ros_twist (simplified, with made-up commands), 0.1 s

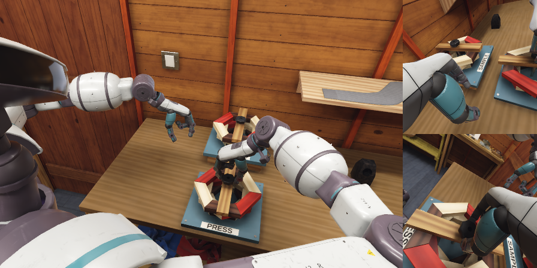R 597 -42 144, -3 0 -100, -30 95 1, 23, tips 22 28 153, 23 87 155, 8 56 79. L 644 224 182, -11 -24 -96, -90 43 -1, 32, tips 21 -22 153, 22 -94 155, 8 -54 93. Base. Camera 3 -376 839, 63 49 -60, 62 -78 1

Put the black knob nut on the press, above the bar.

right_twist: {linear: {x: 0.001, y: 0.002, z: -0.008}, angular: {x: 0.00, y: 0.00, z: -0.49}}
right_gripper: {position: 0.008}
right_thumb: {thumb_x: 0.000, thumb_y: 0.000, thumb_z: 0.000}
right_index: {index_x: 0.000, index_y: 0.000, index_z: 0.000}
right_middle: {middle_x: 0.000, middle_y: 0.000, middle_z: 0.000}
left_twist: {linear: {x: 0.000, y: 0.000, z: 0.000}, angular: {x: 0.00, y: 0.00, z: 0.00}}
left_gripper: {position: 0.032}
left_thumb: {thumb_x: 0.000, thumb_y: 0.000, thumb_z: 0.000}
left_index: {index_x: 0.000, index_y: 0.000, index_z: 0.000}
left_middle: {middle_x: 0.000, middle_y: 0.000, middle_z: 0.000}
cmd_vel: {linear: {x: 0.000, y: 0.000}, angular: {z: 0.00}}
